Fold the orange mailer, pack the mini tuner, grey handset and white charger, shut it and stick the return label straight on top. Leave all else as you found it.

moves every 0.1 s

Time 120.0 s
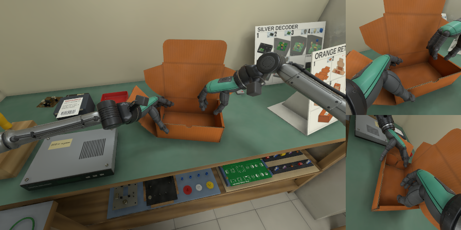C543 R529585350491600504413490549028t515525624i521569625m504568625r488569621l472587609e602555271 L493593352565575508489519403096t515515622i521393624m504391624r488391620l471393600e390552277 E507534

R478550505503512503500l500495500 Ll502502501
R487548503501507502500l500495500 Ll502501500
R494536502l500494500 Lt500501500
R498526501500501500500l500495500
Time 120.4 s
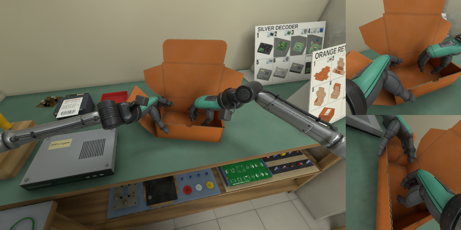C543 R522601352489599508419486558028t515525624i521569625m504568625r488569621l472581609e599563270 L493593352565576508489519403096t515515621i521393624m504391624r488391620l472394601e390552277 E507534

R500521500500501500500l500496500e499505498 Lr497498500l501500499
R500513500l500496500 Lt501499500l501499498
Rl500496500 Ll501498497
Rl500495500 Ll501497497
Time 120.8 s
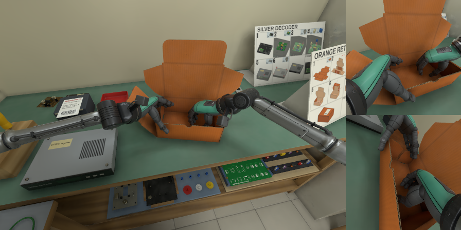C543 R522606352489599508420486558028t515526624i521569625m504568625r488569621l472575609e599564270 L493593352565576508489519403096t515515621i521393624m504391624r488389620l471393600e390552277 E507534

Rl500496500 Ll501496496
Lr497500499
L499492499500500501500t499496502i500506502m500506501r499509501l501506504
L497475496502502503500t499490503i500512502m500512501r500514501l501512507
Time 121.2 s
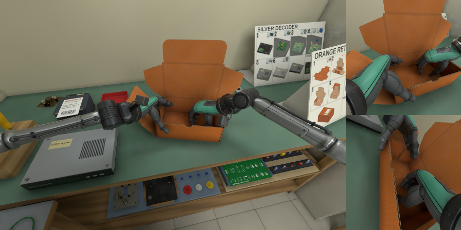C543 R522606352489599508420487558028t515526624i521569625m504568625r488569621l472571609e599563270 L493592351565576508489519402096t515514622i521395624m504392624r487391620l471393600e390551277 E507534

Rt499499501 L493460495505504506500t500490503i500512501m500512501r500510501l501512506
Rt499499501 L488453497508507511500t500492501i500510499m500511500r501509501l501509504e489470496
L481459505511509515500i500502499m500505500r500506500l500506503
L473472519514511519500t500496500i500503500m500505500r500506500
